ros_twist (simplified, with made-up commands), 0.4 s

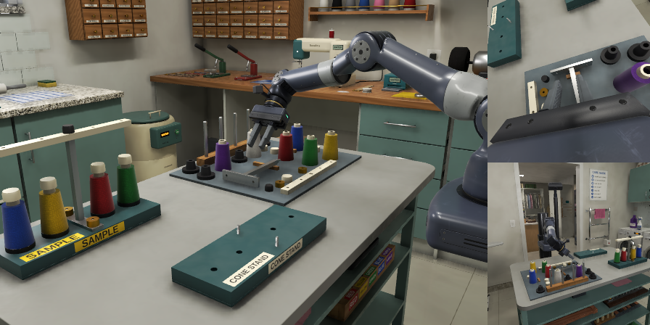R 702 -22 916, 0 71 -71, 100 0 0, 30. Base. Camera -34 1047 1274, 56 -77 -31, -81 -59 -1

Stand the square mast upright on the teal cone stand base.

twist: {linear: {x: 0.013, y: -0.002, z: -0.101}, angular: {x: 0.00, y: 0.00, z: 0.00}}
gripper: {position: 0.030}
cmd_vel: {linear: {x: 0.000, y: 0.000}, angular: {z: 0.000}}
